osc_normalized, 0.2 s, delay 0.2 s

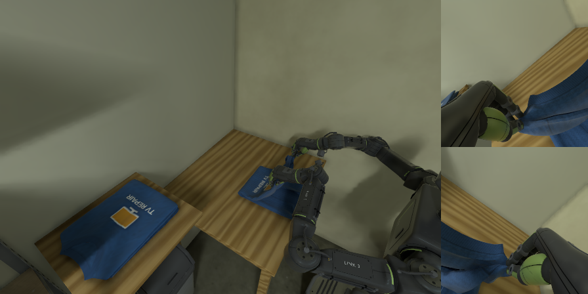R 590 -147 1015, 32 1 -95, 95 3 32, 0, tips 14 42 125, 21 53 126, 4 52 126, -12 47 122, -28 49 110. L 565 92 1015, 31 2 -95, -95 -3 -31, 0, tips 15 -39 125, 22 -53 126, 3 -50 127, -12 -47 121, -28 -49 110. Base. Camera 276 760 1745, 55 -58 -60, -74 -68 -2

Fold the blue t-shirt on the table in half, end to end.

[-0.048, -0.018, -0.065, 0.007, -0.126, 0.014, 1.00, 0.000, 0.000, 0.000, 0.000, 0.000, 0.000, 0.000, 0.000, 0.000, 0.000, 0.000, 0.000, 0.000, 0.000, 0.000, -0.075, -0.021, -0.069, 0.000, -0.122, 0.004, 1.00, 0.000, 0.000, 0.000, 0.000, 0.000, 0.000, 0.000, 0.000, 0.000, 0.000, 0.000, 0.000, 0.000, 0.000, 0.000, 0.000, 0.000, 0.000]
